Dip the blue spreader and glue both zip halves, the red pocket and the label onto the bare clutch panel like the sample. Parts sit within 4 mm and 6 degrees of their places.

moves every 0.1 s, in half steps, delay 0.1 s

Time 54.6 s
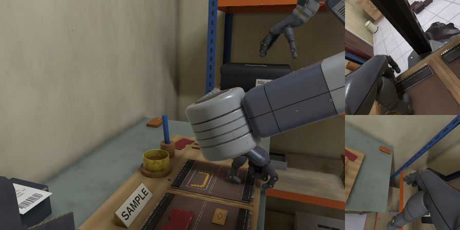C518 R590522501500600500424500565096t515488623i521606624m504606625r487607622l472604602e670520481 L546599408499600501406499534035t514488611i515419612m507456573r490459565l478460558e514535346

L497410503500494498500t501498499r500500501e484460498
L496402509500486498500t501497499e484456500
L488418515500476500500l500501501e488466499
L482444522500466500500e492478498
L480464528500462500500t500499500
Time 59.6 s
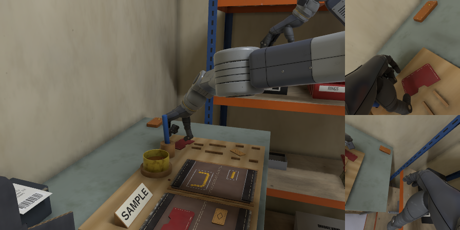C518 R590522501500600500424500565096t515488623i521606624m504606625r487607622l472604602e670520481 L499592474500600499581500442035t515488611i515419612m507456574r490460566l479461560e527521381

hold
L501496496
hold
hold
hold
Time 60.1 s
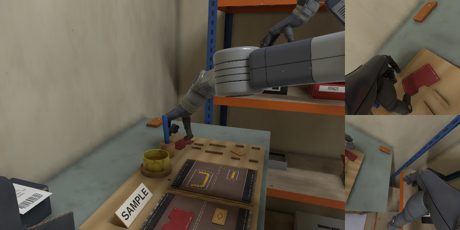C518 R590522501500600500424500565096t515488623i521606624m504606625r487607622l472604602e670520481 L499592474500600500581500441035t515488611i515419612m507456574r490460566l479461560e527521381

L501518496502500499500
L500536494
L501538494
L501530496
L501516496
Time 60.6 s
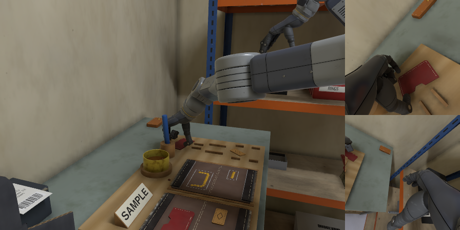C518 R590522501500600500424500565096t515488623i521606624m504606625r487607622l472604602e670520481 L499597474500600500581500441035t515488611i515419612m507456574r490460566l479461560e528524381

L501504496
hold
hold
L499504496t501495496i501505496
L499506496
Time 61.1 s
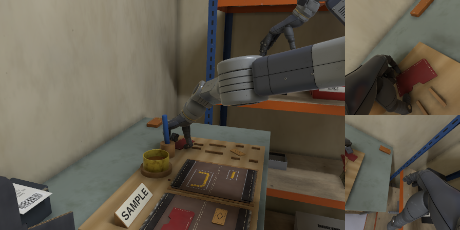C518 R590522501500600500424500565096t515488623i521606624m504606625r487607622l472604602e670520481 L499600474500600501581500441035t515487611i515419612m507456574r490460566l479461560e529526382

hold
L500500498i500499500
Lt500497500i500503500m500500499r500500499l500499499
L501500496m500500498r500500498l500499498
Lt501496499i501505499m500500497r500500497
